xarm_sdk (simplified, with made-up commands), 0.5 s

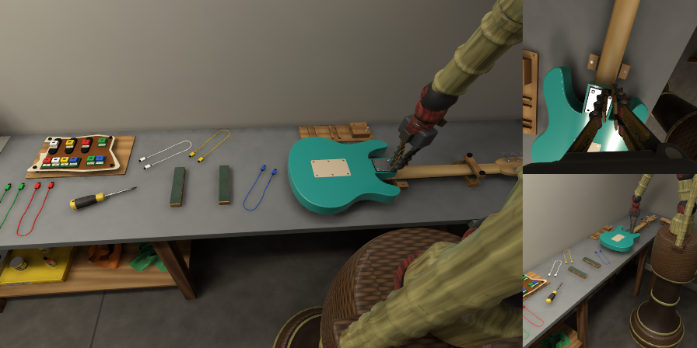R 507 -158 104, 0 1 -100, -94 -33 0, 7. Base. Camera -89 362 832, 62 -7 -78, -7 -100 3
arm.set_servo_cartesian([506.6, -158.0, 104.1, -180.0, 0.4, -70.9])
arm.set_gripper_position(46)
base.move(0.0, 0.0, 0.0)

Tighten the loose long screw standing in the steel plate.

arm.set_servo_cartesian([500.2, -155.6, 104.4, -180.4, 0.1, -140.2])
arm.set_gripper_position(3)
base.move(0.2, -0.2, 0.0)
